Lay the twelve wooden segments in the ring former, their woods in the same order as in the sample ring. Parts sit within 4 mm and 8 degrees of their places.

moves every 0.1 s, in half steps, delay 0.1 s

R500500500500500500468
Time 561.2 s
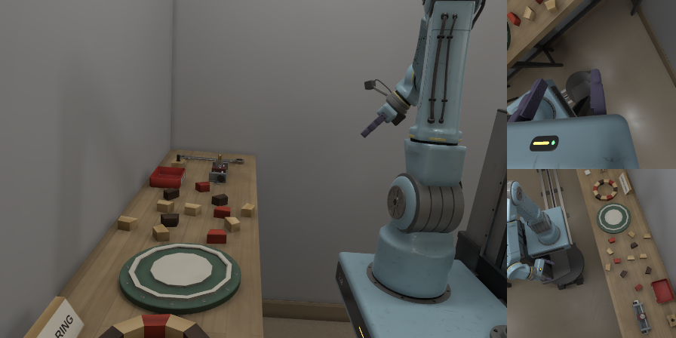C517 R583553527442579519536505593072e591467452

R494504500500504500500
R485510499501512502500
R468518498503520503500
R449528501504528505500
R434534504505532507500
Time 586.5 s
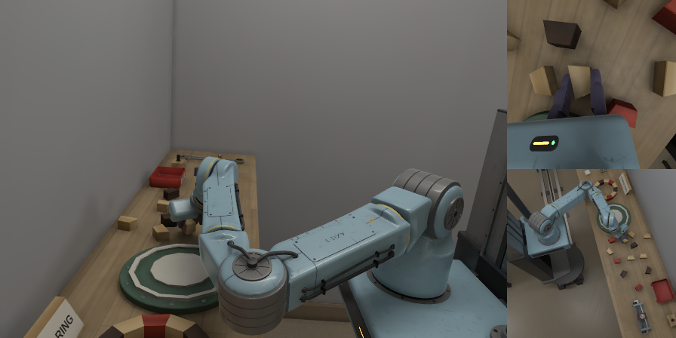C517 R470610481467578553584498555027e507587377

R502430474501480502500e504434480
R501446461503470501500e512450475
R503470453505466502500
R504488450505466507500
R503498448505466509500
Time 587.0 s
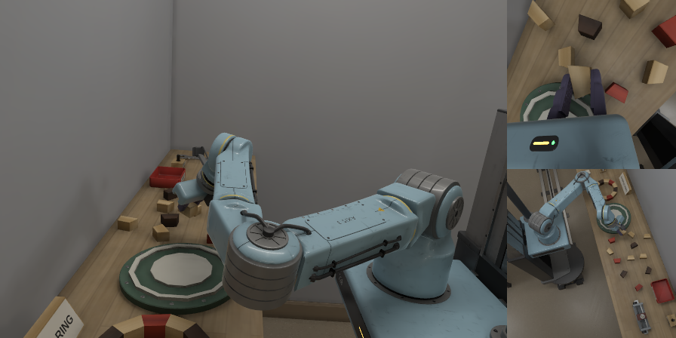C517 R470596472454576545568498573027e509572371

R503500446505464509500
R504500444505464509500e526496472
R504498446505466509500e522496471
R504500446503464508500e521486476
R504500444501464504500e517478481
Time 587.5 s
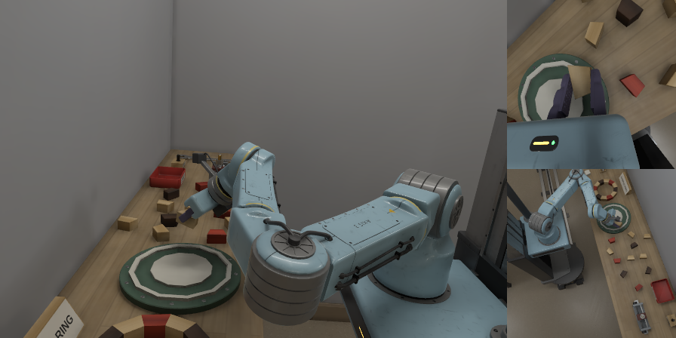C517 R472595457435570530540498591027e516570362

R506500443501464502500
R506502445498466501500
R506500445497464499500
R508500444498464494500
R510502444499466492500e516454492
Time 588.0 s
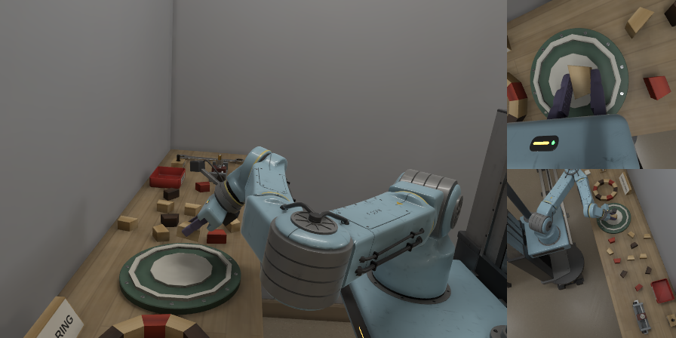C517 R473595441428569507507498600027e521561358

R511502445501466489500e516458492
R509502446501466489500
R508502444501464489500
R510502444502464489500
R511504447503466490500
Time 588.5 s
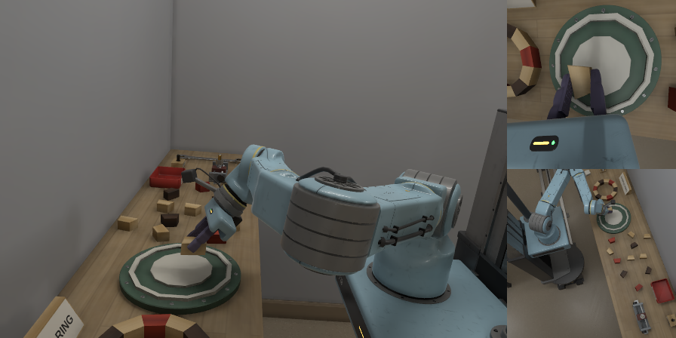C517 R476596426437576485474498597027e526548355

R510506454502468493500
R506508462501470496500
R504512475499478498500
R504514486500486500500
R501512496
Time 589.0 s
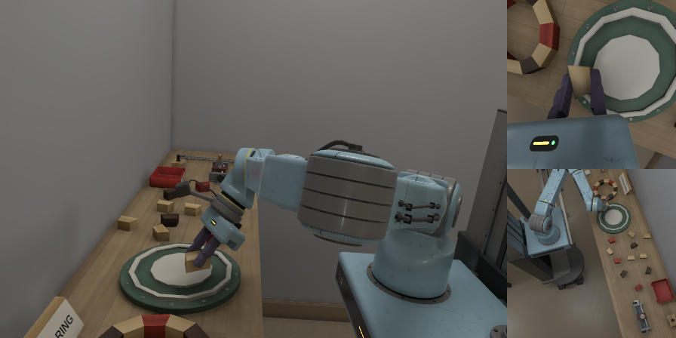C517 R478599416446579470450498587027e530539355

R500510500e496514499
R500508500
R500504500
hold
hold
R502508499
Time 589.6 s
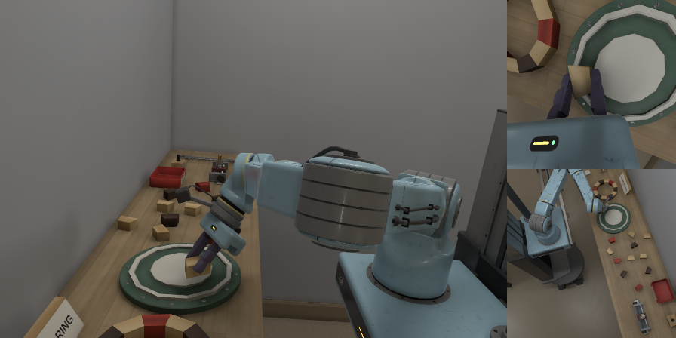C517 R478601415446579470449498586027e529541355

R503516497
R503520497500498500500
R502522499
R501524502
R498524501
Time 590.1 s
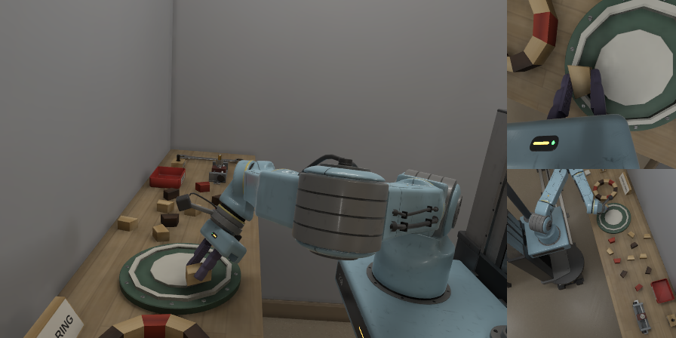C517 R479605415447579469448498585027e528544355

R500520500
R500516500
R500512500
R500510500
R500506500
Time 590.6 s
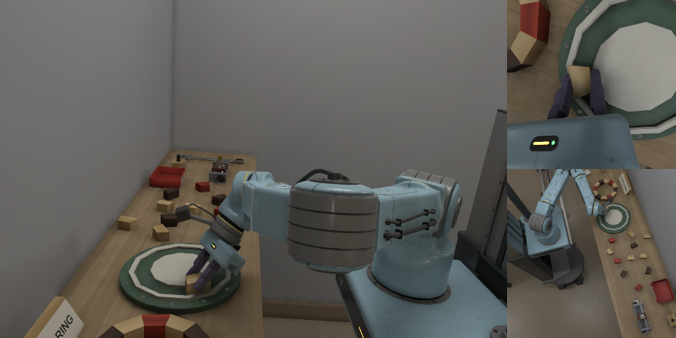C517 R479610415447579469448498586027e527548355

hold
hold
R500500500
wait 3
R500500500500500500510
R500500500500500500509
hold
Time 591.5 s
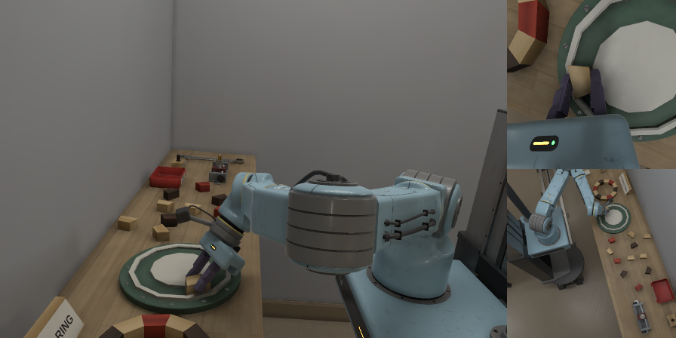C517 R479610415447579469448498585031e526548355

hold
R500496500
R499486503
R498472505
R496456512
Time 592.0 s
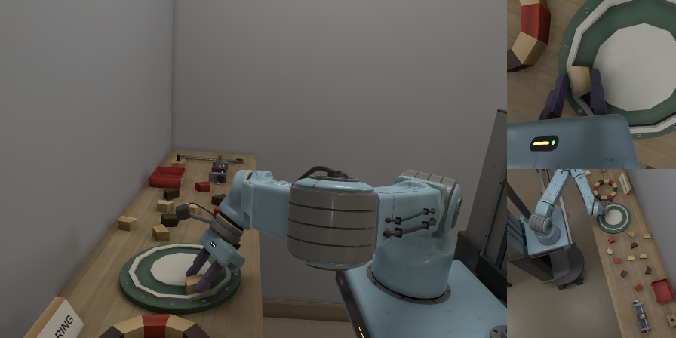C517 R478608416447579469448498585036e527547355

R492456526501500502507
R486470551499498504500
R479486575498498505500e436466579
R474494591496498506500e425472596
R472498596496498506500e427474608
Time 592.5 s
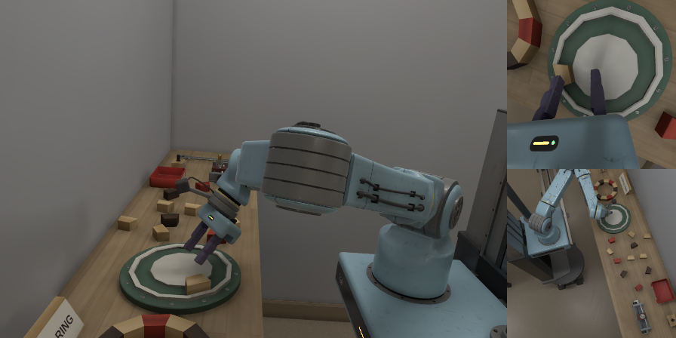C517 R475600429445577468447498585043e519536366

R473498598496498506500e435478611
R473498598496498506500e444482613
R473498598496496506500e451488614
R473498598496496508500
R474498596496498508500
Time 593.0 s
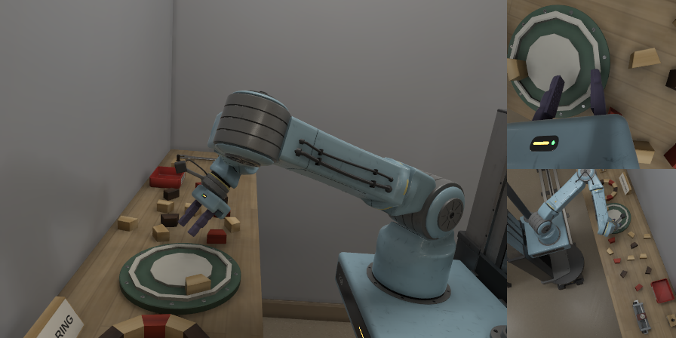C517 R467600455442572463445499583043e502530397

R476498595498498505500
R474498598497498503500e478510601
R474498596497498503500e482518595
R474498596e486518596
R474500598499498503500e492518594
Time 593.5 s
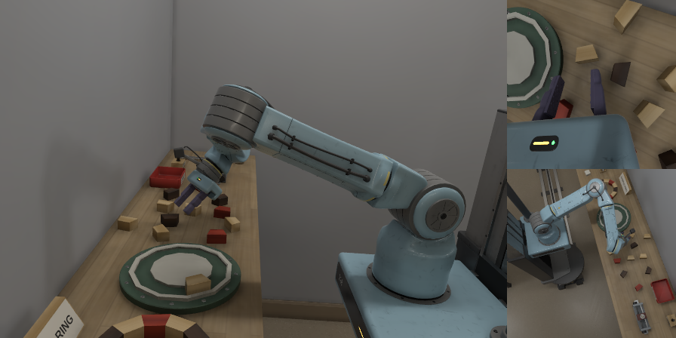C517 R459600482440568459443499582043e495532425

R474500596e496524592
R475500600501498502500e500530591
R475500600e502536592
R474500598500498500500e507540593
R473500598500498500500
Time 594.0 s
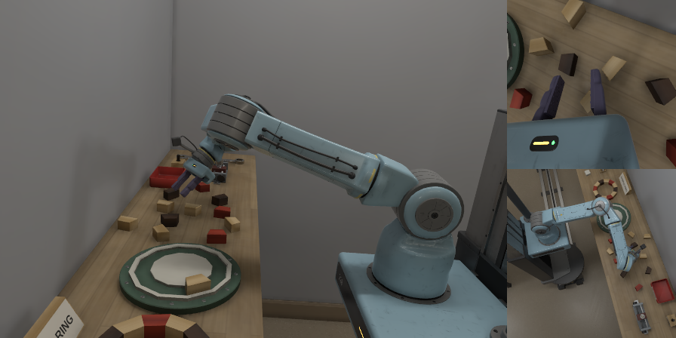C517 R452600509440567457441499581043e494539451

R474500596
R475502593501500502500
R476506591501498502500
R479510579
R482512563499500503500
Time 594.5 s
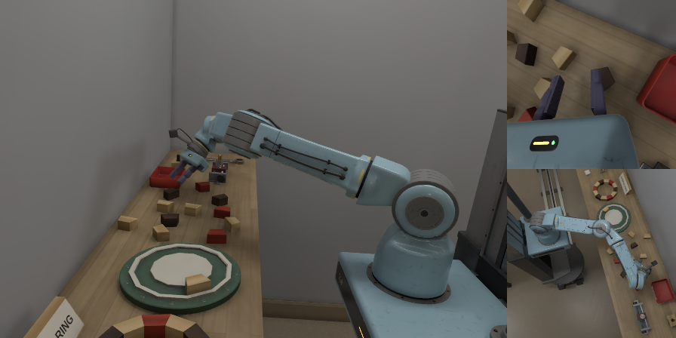C517 R445601534441567455439499579043e501550478

R488516538499500503500
R494518519
R496516508
R499512503
R500508500
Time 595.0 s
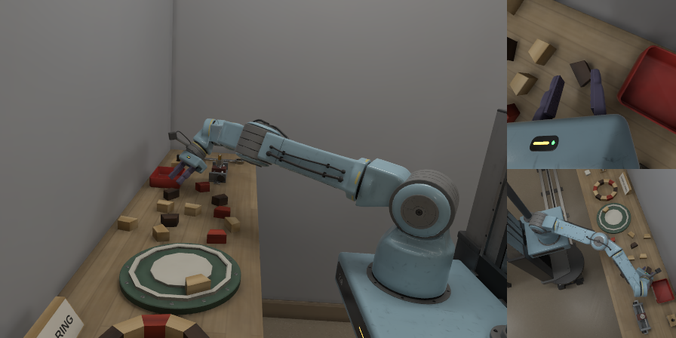C517 R443605542440566454439499579043e508559492

hold
hold
hold
R494510496e495516498
R489520491500498500500e497520497
R485528486e495520498
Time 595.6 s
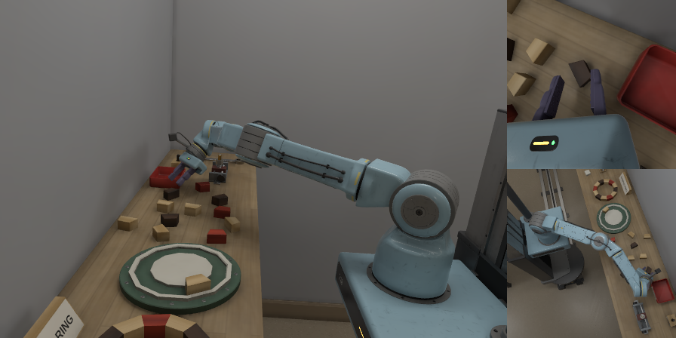C517 R443606542440566455439499579043e507561491

R485528488
R487528487
R492522488
R495514493
R500508500
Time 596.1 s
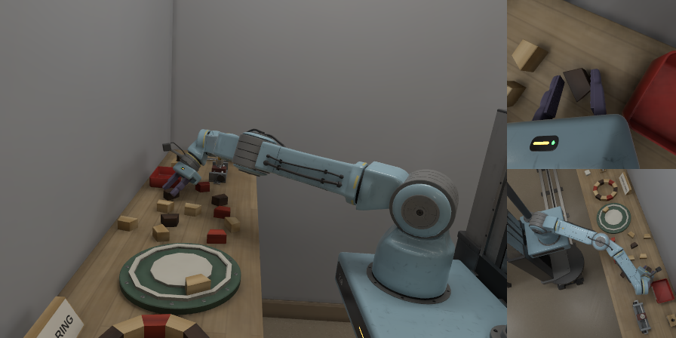C517 R440614538440566454438499579043e506565490

hold
hold
R500500500500500500475
hold
hold
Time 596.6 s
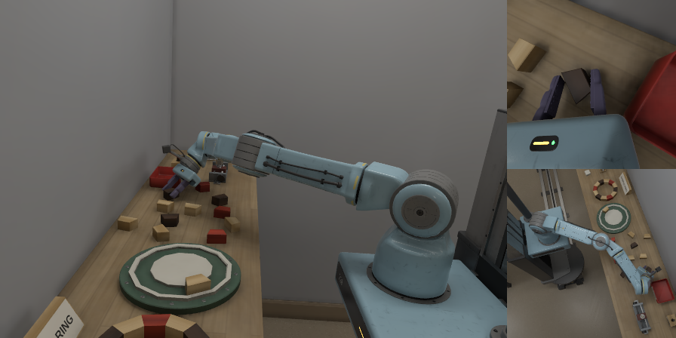C517 R440615538440566454438499579040e506566490

hold
hold
hold
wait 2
R500486500
R499470498
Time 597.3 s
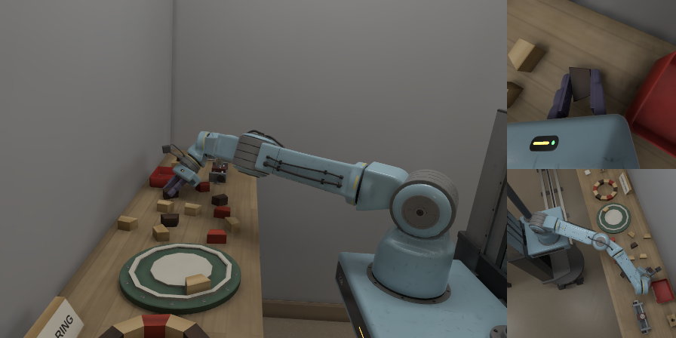C517 R440615538440566454438499579027e506566490

R501446491500502500500
R504430482498504501500
R508434461499506503500e470442436
R512452443497508503500e464444415
R514468425496510506500e464444402
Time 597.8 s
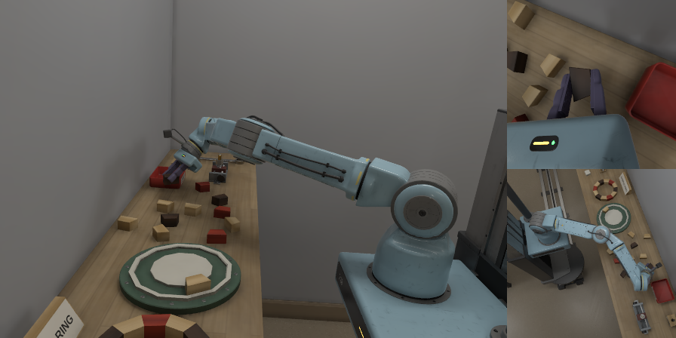C517 R441601534438565456441499581027e502554482

R519482415493512509500e470448400
R520494404491512511500e476454398
R519498400492512513500e483458402
R519498400492512513500e491458406
R521498402491512516500e495466411
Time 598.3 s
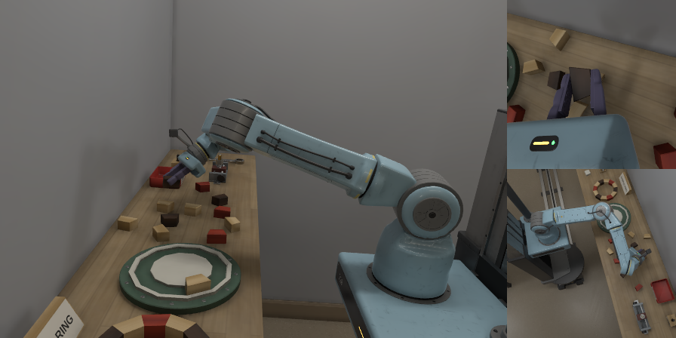C517 R446596511427556460451499587027e494540455

R520498404493512515500
R520500404494512513500
R521500402494514508500
R521500402498514505500e509484397
R521500402499512503500e513492390
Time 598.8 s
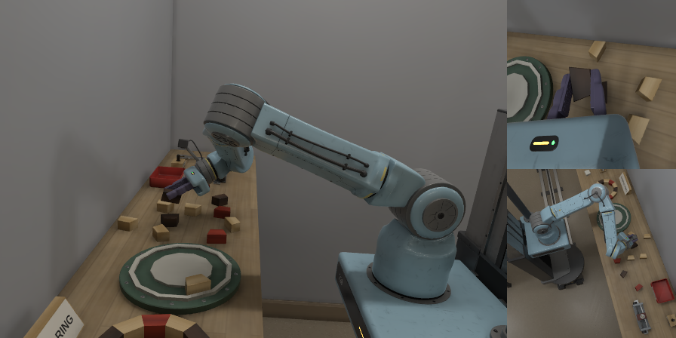C517 R452595484417544467463499593027e495531430

R520500406500512500500e520496392
R520502406502514495500e530498384
R523502401502514489500e541502367
R524504403504514486500
R524504405503514484500
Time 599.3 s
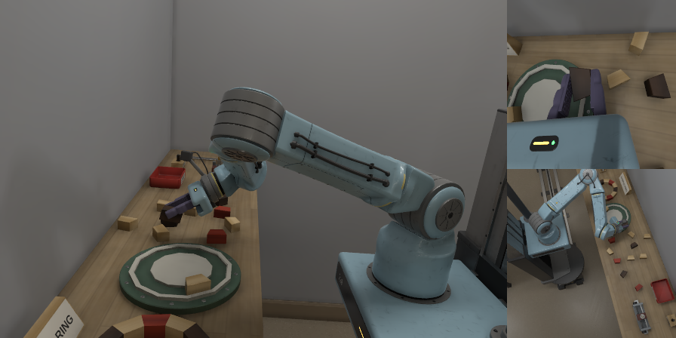C517 R458595458415547478475499597027e502530398

R523504407503514484500
R524504405504514482500e587512379
R524506405504512482500e597514382
R526506402503514484500e605514394
R522506412501514489500e601512412
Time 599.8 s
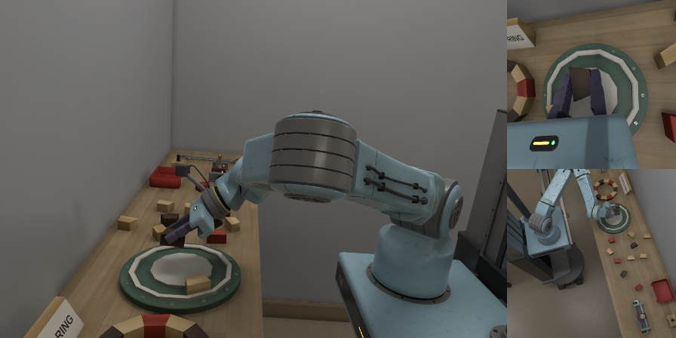C517 R465596431421561491487498599027e523532364

R518508424501514491500e592516428
R513512447502510493500e566516452
R508514468499506498500e537516472
R503514484e516518484
R501512496500502500500
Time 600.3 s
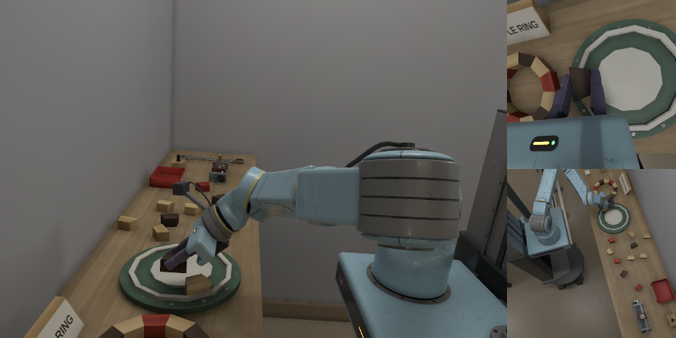C517 R469598414425566499498498600027e544536347

R499508498
R500506500
hold
hold
hold
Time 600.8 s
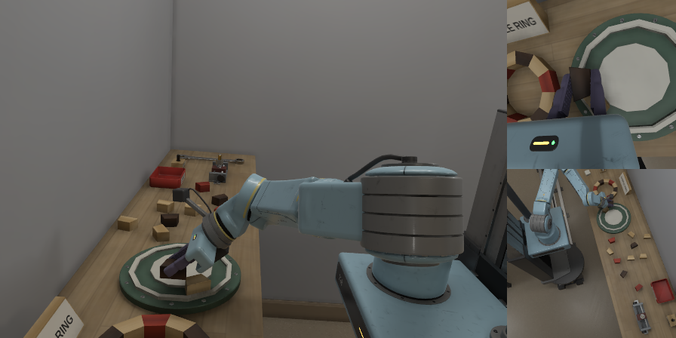C517 R469600413425566500498498600027e544539346

R501508502
R499516503
R499520503
R500524500
R503524501
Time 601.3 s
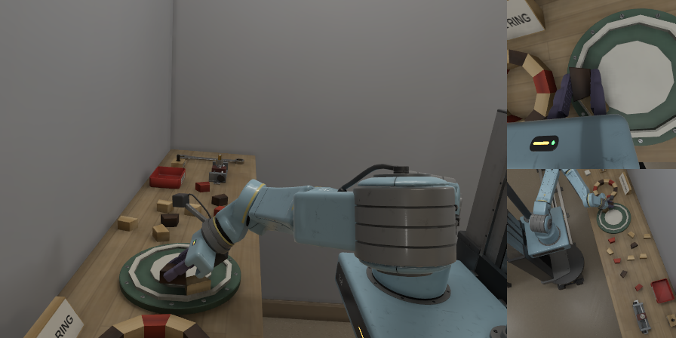C517 R469604414425566500499498600027e543542346

R503524503
R503520503
R501516502
R500512500
R500512500
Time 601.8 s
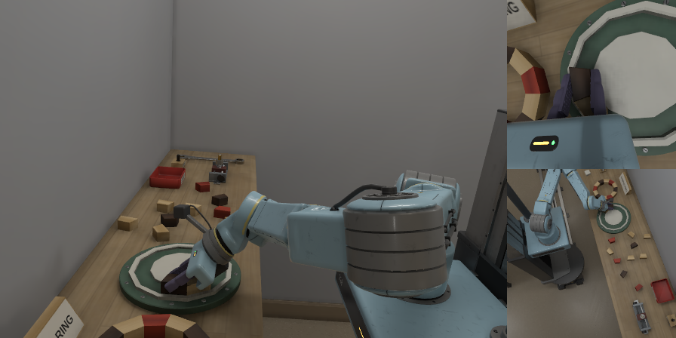C517 R470609414425566500498498600027e541547345

hold
hold
R500500500500500500500
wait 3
R500500500500500500510
R500500500500500500509
hold
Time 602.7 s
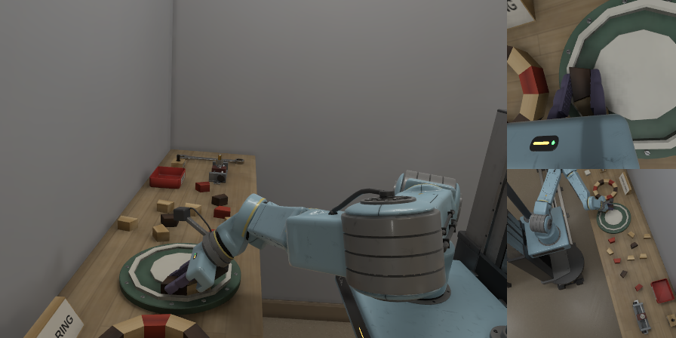C517 R470610414425566500498498600027e541549345

hold
hold
R501490502
R499476504501500497500
R501460508501502497500
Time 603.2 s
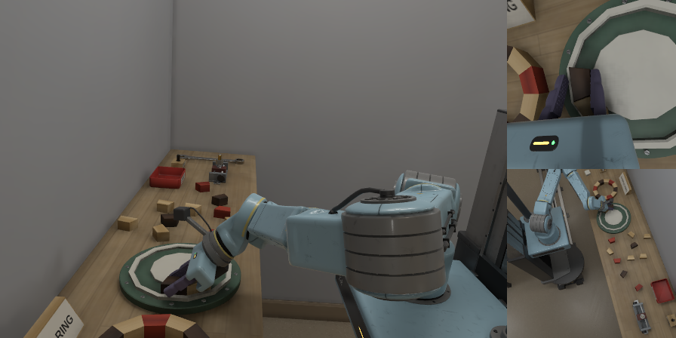C517 R470609414425566500498498600036e541548345

R505448513499508498504
R512458530499518498500
R519478548499528498500
R521494560500534500500
R524498568500536500500e486514503
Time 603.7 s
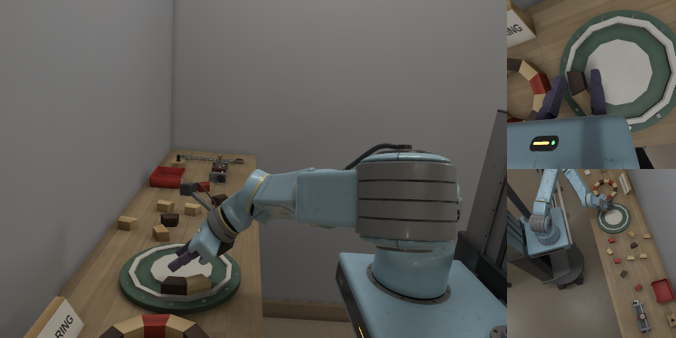C517 R472599421427567509511498599040e543536348

R527500571502534499500e481514507
R527500571502534499500e478508510
R529500572500536500500
R526500569499534498500
R529502571498536494500
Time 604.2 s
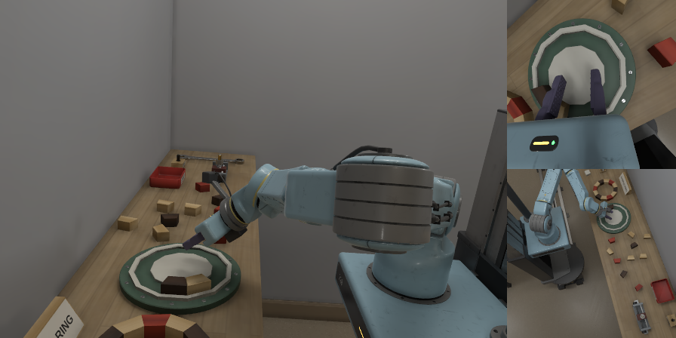C517 R479599440434567533543498590040e537538350

R529502571495536493500
R530500570494536494500
R530500570494536494500
R530500570493534492500
R530502568493534492500
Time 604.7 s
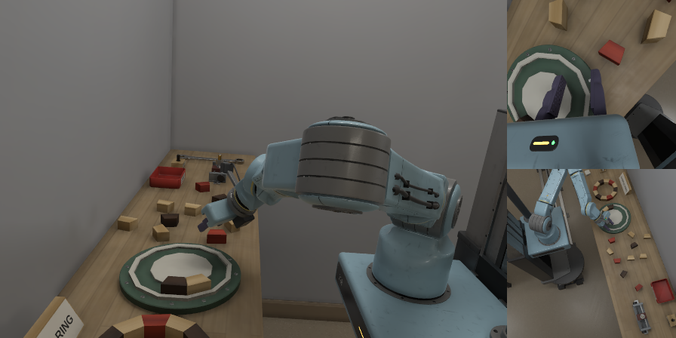C517 R487599460452572550571499571040e527531361

R530502568491534493500
R529500566492532494500
R528500569495524498500
R527502567497514499500
R523506560499506498500
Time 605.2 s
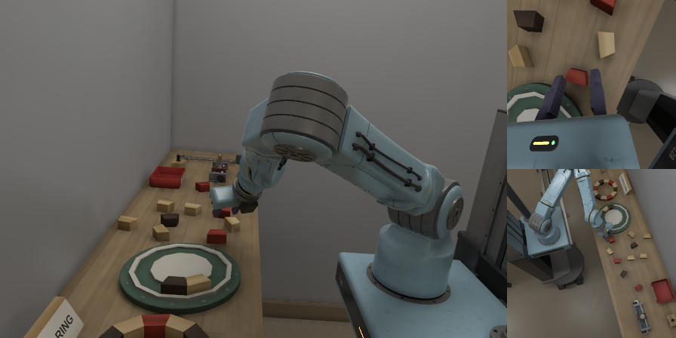C517 R495600479471578555588499548040e517521378

R519510548
R513514531
R508516518
R503516509
R501514502500502500500
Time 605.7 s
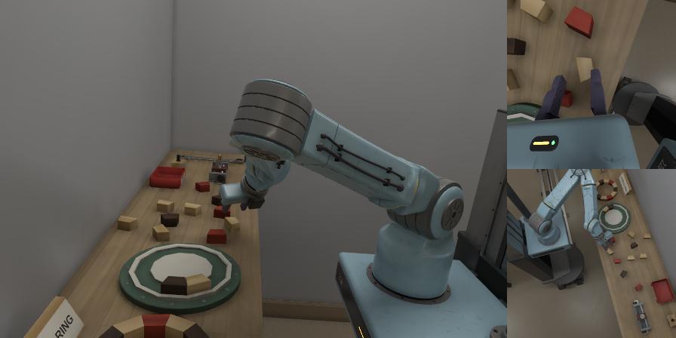C517 R500603490473579556589498545040e508526389

R500510500
R500506500
hold
hold
R499510503
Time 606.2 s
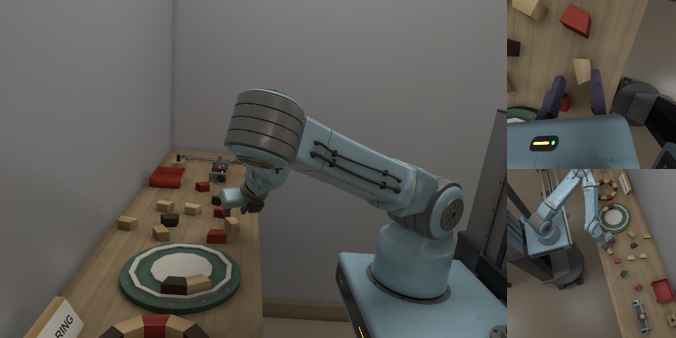C517 R500605491474579556590498544040e506529389

R496520508
R494526513
R494528513
R493528511
R493522509
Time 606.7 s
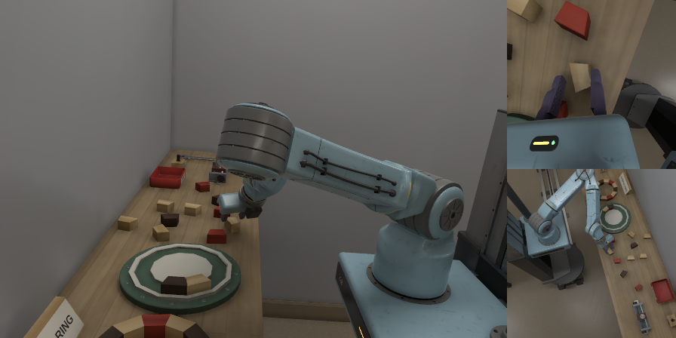C517 R499610493474579556590498544040e503535391

R495514504
R498506501
R500502500
hold
hold
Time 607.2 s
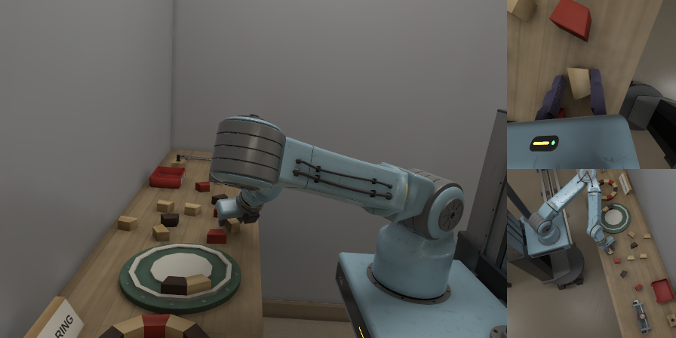C517 R498614494474579556590498544040e501539392

R500500500500500500478
hold
hold
hold
hold
hold
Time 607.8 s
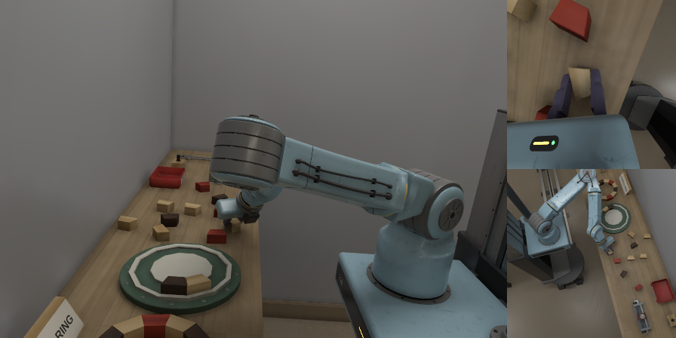C517 R498614494474579556590498544027e501539392

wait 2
R500488500
R499470498e511476496
R497446491500498500500e526446489
R492430482502494499500e542422481
R480432460504488501500
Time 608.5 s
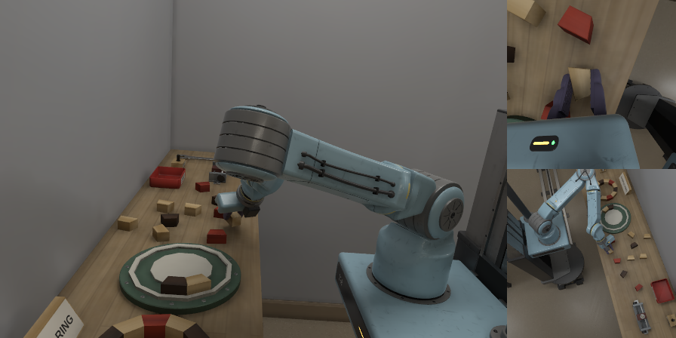C517 R498607493473579556589498545027e504533391

R470446436506484504500
R462470422508484506500
R458488415511482507500
R455500414511480507500
R457500411511480509500
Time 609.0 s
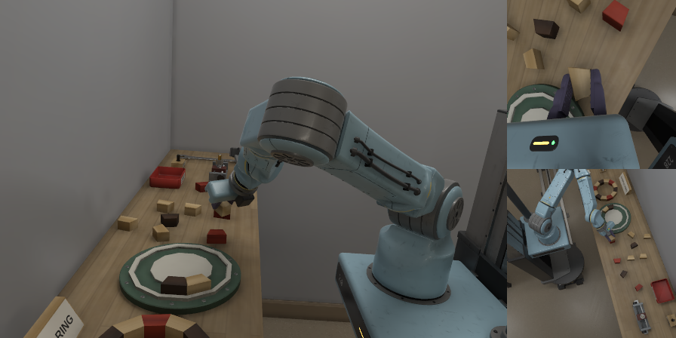C517 R489596476463574556582498557027e519524374

R457500411509482507500
R457500411503482503500
R457502411500480500500
R458502409497480497500
R460500410494482494500
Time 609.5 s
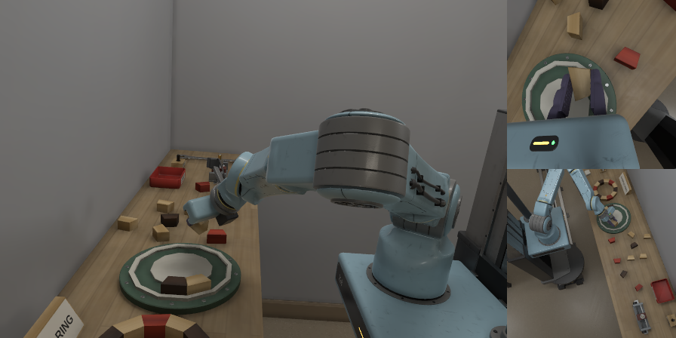C517 R477596452449569552570498571027e534529356

R461502412490482491500
R460504410490480489500e526440521
R462504414492482488500e517448524
R465506423493482492500e510464518
R472508438494484494500e503484509
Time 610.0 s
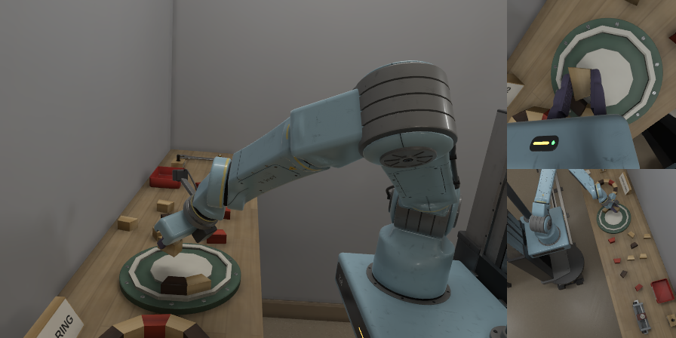C517 R467597427448577538557498582027e543514359

R482510460497488497500
R490512478499492498500
R495512491
R497510497
R500508500
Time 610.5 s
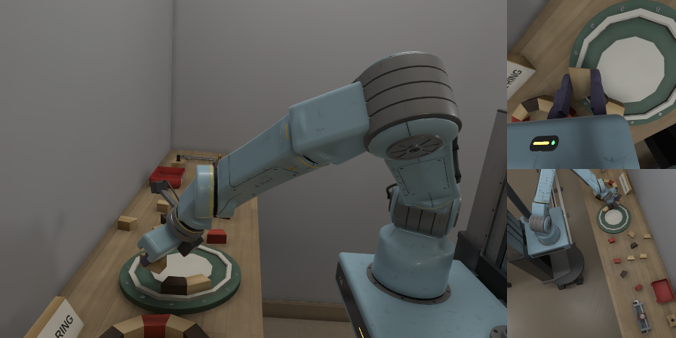C517 R462600417447579531548498588027e543514359

hold
R500502500
hold
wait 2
R501506502
R501514502
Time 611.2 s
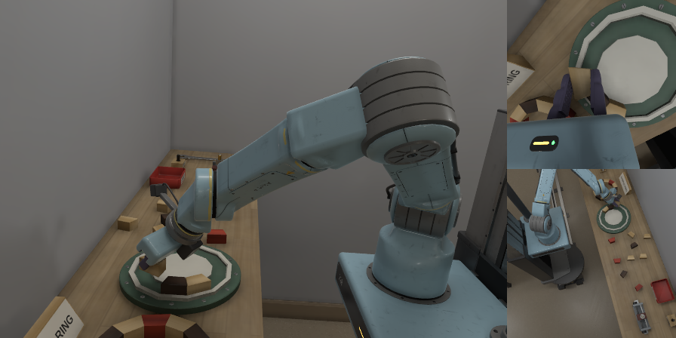C517 R462601417447579531548498588027e543515359

R500520500
R502522499
R503524501
R503524501
R503520501
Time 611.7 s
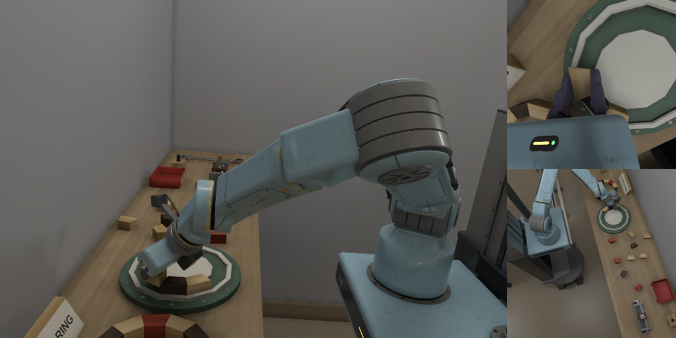C517 R462607417447579531548498588027e541520357

R503516501
R503514501
R500510500
R500504500
hold
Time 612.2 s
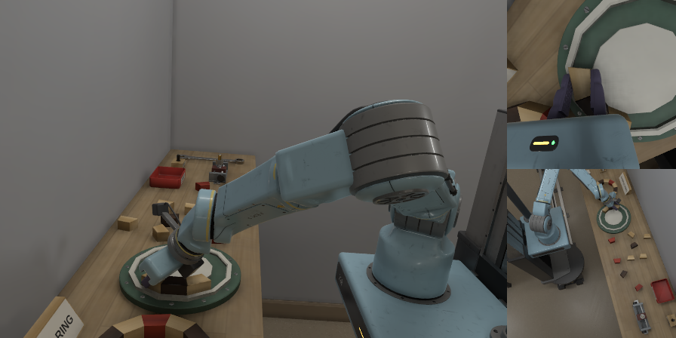C517 R463610417447579531548498588027e540526354

R500502500
hold
R500502500500500500510
R500502500500500500509
hold
hold
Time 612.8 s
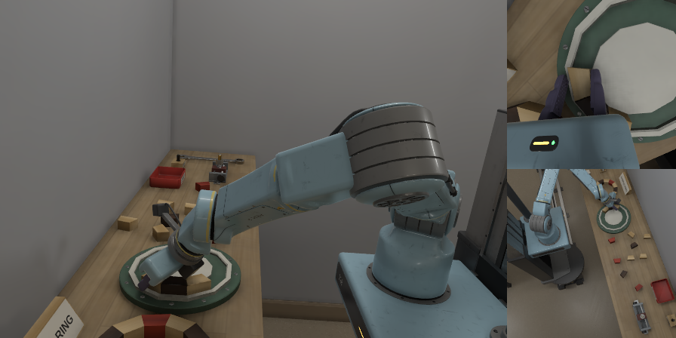C517 R463611417447579531548498588036e540526354

R500498500
R501488502
R501474504
R503458509500498500500
R508452518501494502504
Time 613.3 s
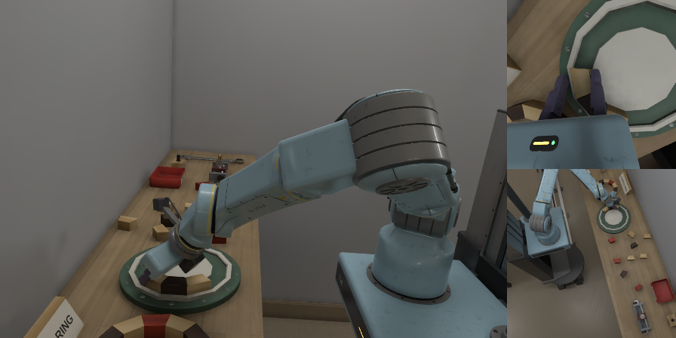C517 R463607418447579531548498588036e540523355

R516468535501486504500e504506494
R522486552505482507500e488540483
R527494565506480511500e471548491
R531496576505478513500e452546508
R533498582505476513500e434536529
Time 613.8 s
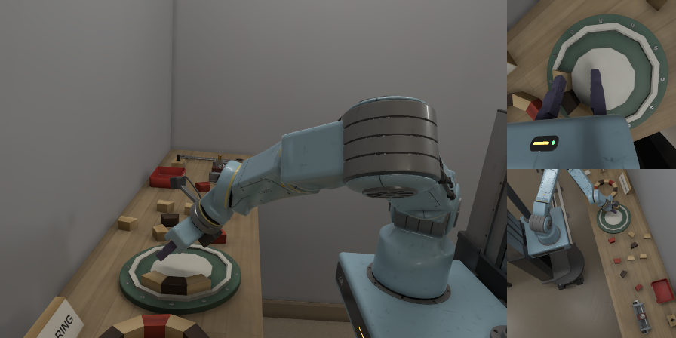C517 R469600431438574524535498594040e539524355

R534498586505476513500e418518558
R538498593501474510500e404496590
R538500591499474504500
R540500592501474502500
R542502591499474498500
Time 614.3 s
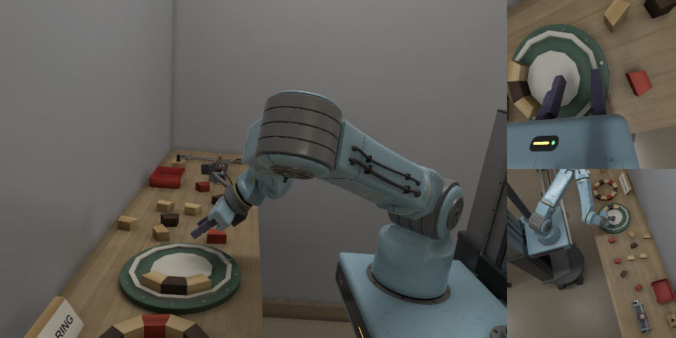C517 R479600455428568510512498599040e517527374

R540506586499474496500
R533508571499474496500
R527512554499478498500
R516516535500486500500
R508518518500492500500
